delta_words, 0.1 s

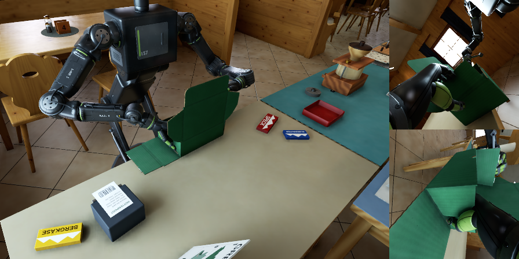R -36 718 798, 47 75 -47, 76 -8 64, 0, tips 16 39 124, 20 51 125, 4 49 125, -13 48 121, -27 49 109. L 132 612 987, -43 71 -56, 61 69 40, 71, tips 15 -4 125, 21 -89 126, 4 -90 125, -13 -90 122, -27 -91 108. Base. Camera 1517, 4 62 79, 100 -6 0

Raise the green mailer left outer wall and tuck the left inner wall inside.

R left 2 down 14 away 2 tipleft 1t505539477i498479489m502489494r501496498l501499500 L left 16 down 20 near 24 tipaway 4 tipright 7 close 3t500497500i500501500m500502500r500500500 B500500500
